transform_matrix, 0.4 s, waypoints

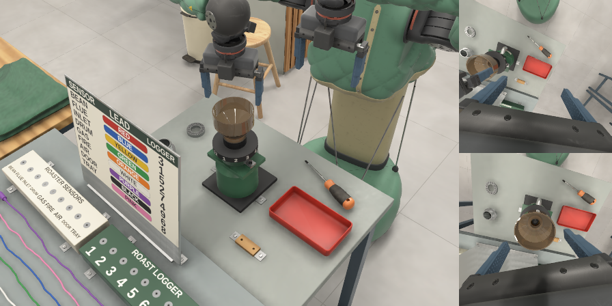R 682 -84 322, 0 0 -100, -30 95 0, 110. L 632 115 431, 0 0 -100, 0 100 0, 110. Camera 1342 395 989, -55 -42 -72, -56 83 -5
right matrix: -0.955 -0.297 -0.003 0.682 -0.297 0.955 -0.005 -0.084 0.004 -0.004 -1.000 0.322; gripper: 0.110
left matrix: -1.000 -0.001 -0.002 0.632 -0.001 1.000 0.000 0.115 0.002 0.000 -1.000 0.431; gripper: 0.110

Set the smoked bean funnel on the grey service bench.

right matrix: -0.955 -0.298 -0.001 0.683 -0.298 0.955 0.001 -0.086 0.001 0.001 -1.000 0.253
left matrix: -1.000 -0.001 -0.001 0.632 -0.001 1.000 0.001 0.114 0.001 0.001 -1.000 0.432
